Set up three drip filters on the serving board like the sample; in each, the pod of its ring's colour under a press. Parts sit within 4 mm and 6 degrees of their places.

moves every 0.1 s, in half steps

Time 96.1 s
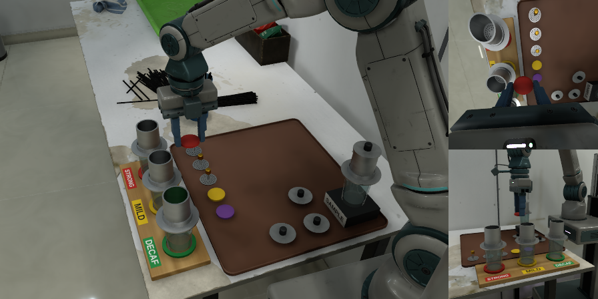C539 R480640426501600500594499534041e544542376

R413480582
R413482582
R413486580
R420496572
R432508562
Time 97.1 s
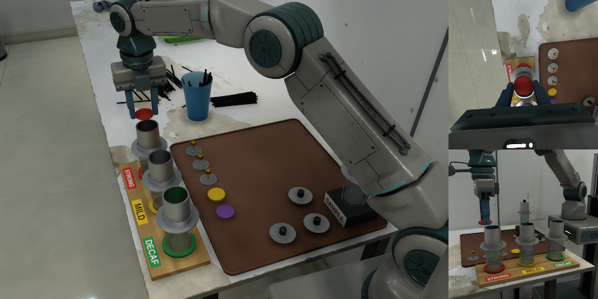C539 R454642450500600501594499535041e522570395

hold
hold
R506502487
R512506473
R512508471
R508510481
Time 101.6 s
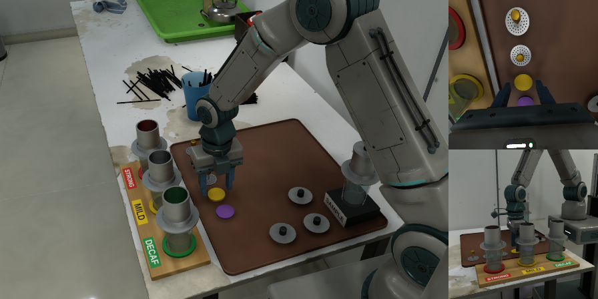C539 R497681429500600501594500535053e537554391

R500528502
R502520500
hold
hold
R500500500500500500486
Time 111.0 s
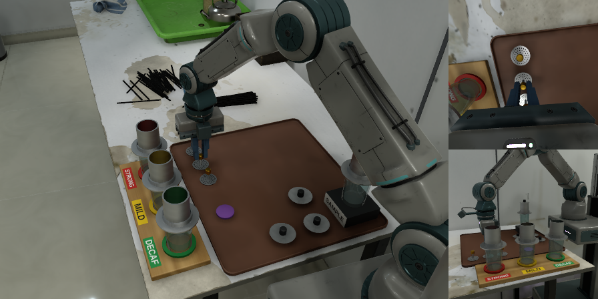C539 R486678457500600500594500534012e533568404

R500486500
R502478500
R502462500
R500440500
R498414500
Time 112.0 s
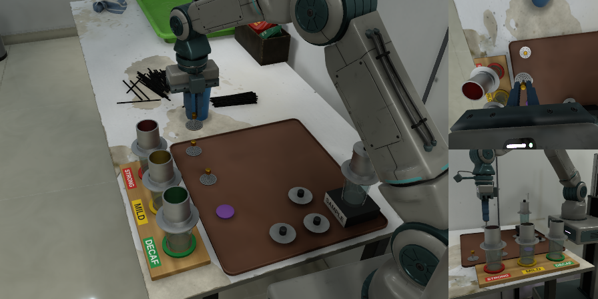C539 R482644456500600501594500534012e538556395

R451436490
R441448488
R425458484
R414464481
R414478481
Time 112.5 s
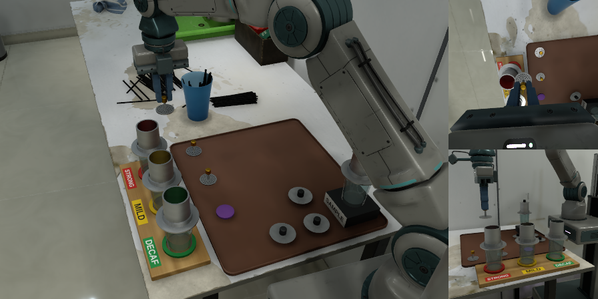C539 R464632452500600500594500534012e530561394

R425494484
R451514490
R472524494
R488520496
hold
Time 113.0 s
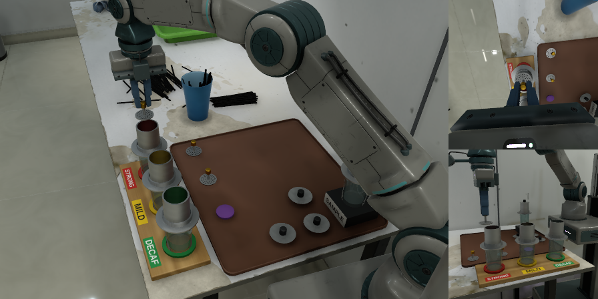C539 R454635450500600501594499534012e522569395

hold
hold
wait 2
R505502489
R511506475
R512508473
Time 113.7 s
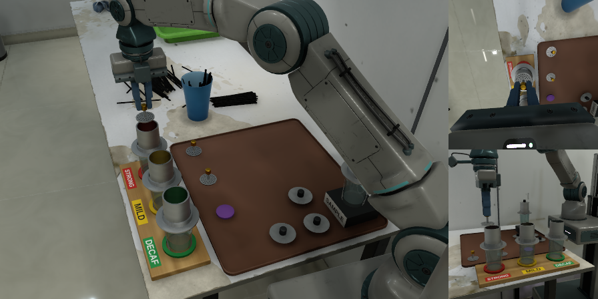C539 R455636448500600501594500534012e523566393

R508510481
R503512492
R500514498
R500520500
R502530500
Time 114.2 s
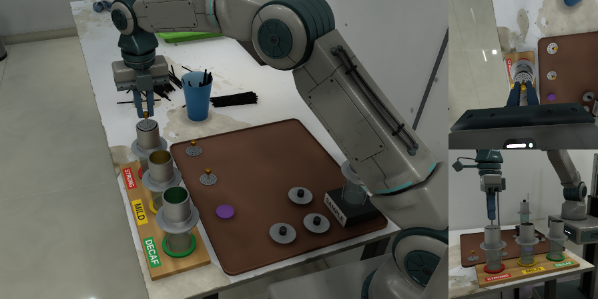C539 R456639446500600501594500534012e524564392

R502542500
R500548500
R500544500
R500530500
R500514500
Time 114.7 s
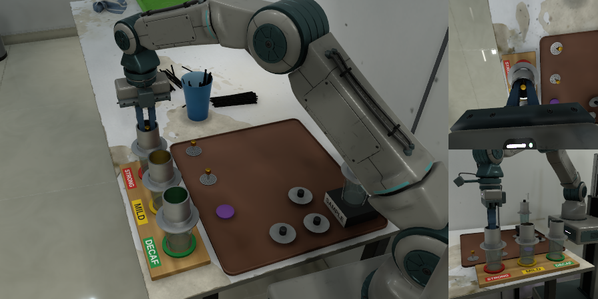C539 R456649446500600501594500534012e523567393

hold
hold
hold
R500500500500500500504
hold
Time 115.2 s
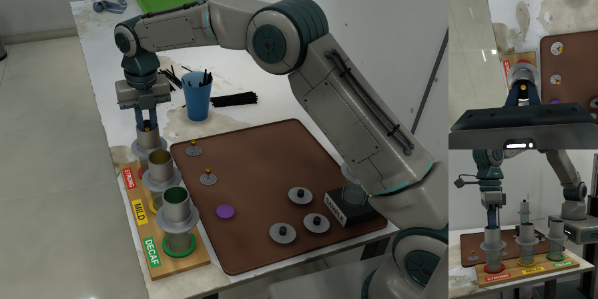C539 R456650446500600501594500534016e523567393

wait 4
R502492500
R502484500
R500474500
R502468502
R507462509
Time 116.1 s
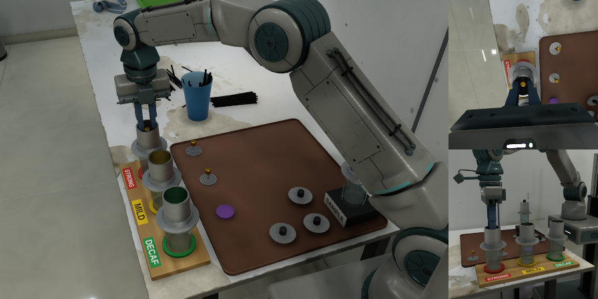C539 R456647446500600501594500534016e523566393

R520464521500498500500
R537480539
R553500555500498500509
R562518564
R562528564500498500500
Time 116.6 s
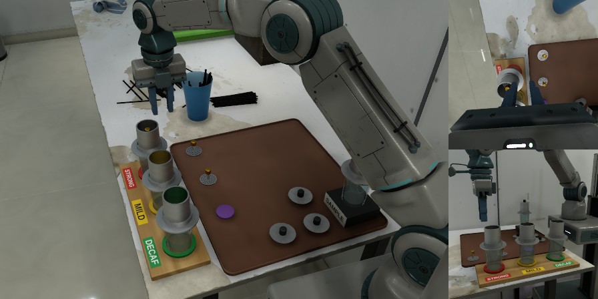C539 R466642456500600501594500535025e529564397

R557540560
R550548553500498500500
R541558544
R532566534502498500500
R525582525
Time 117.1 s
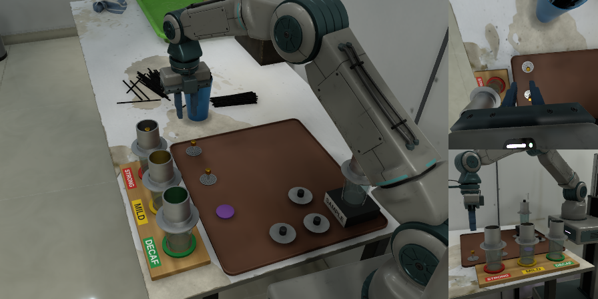C539 R478655468500600501593500536025e532569405

R518586518500498500500
R511578511
R503558504500498500500
R502530500
hold
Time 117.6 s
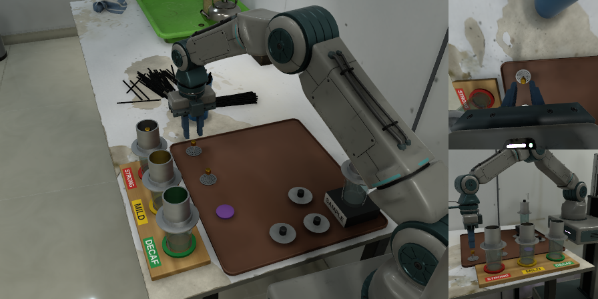C539 R481672471500600500593499538025e531576409

hold
hold
hold
R500510500
R500522500
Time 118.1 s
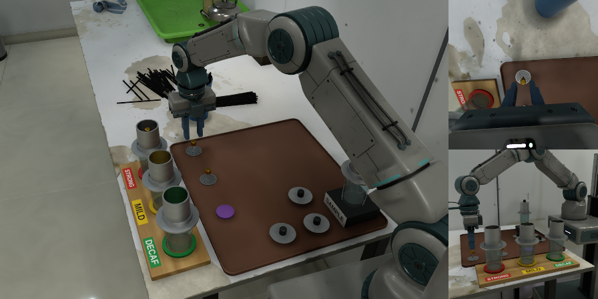C539 R481673471500600501593499538025e531576409

R500532500
R500532500
R500522498
hold
hold
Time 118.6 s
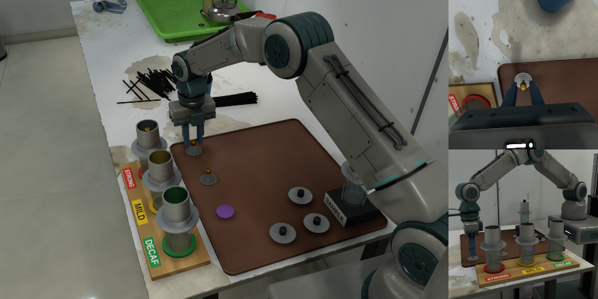C539 R481678471500600501593499538025e530579411

R500498500500500500485
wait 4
R500500500500500500497
hold
hold
R500496500
R500490500
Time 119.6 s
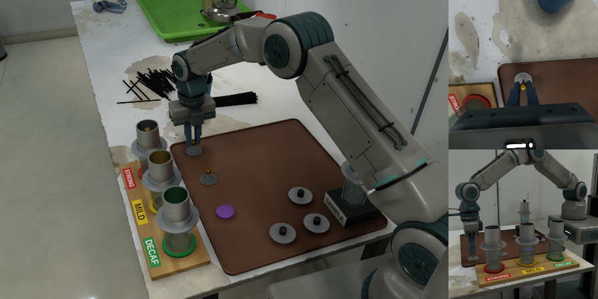C539 R481678471501600501593499538012e530579411

R500484500
R500478500
R500462500
R502442500
R500418500
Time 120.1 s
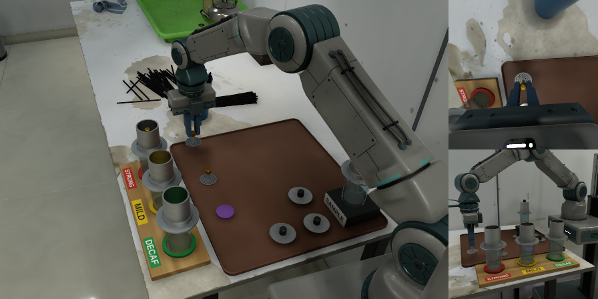C539 R481668471500600501593499538012e531575409

R500402498
R497404490
R494414481
R490426470
R487434460
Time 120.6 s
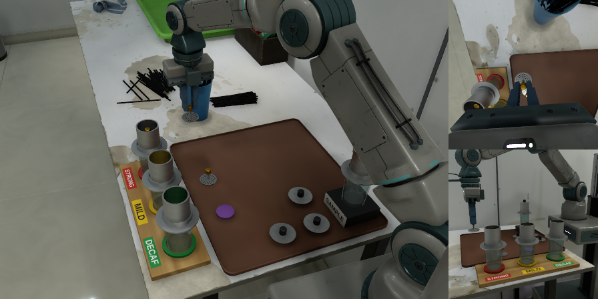C539 R479646466500600501593500538012e534566403

R485444446
R480452433
R476462422
R475470414
R470478403
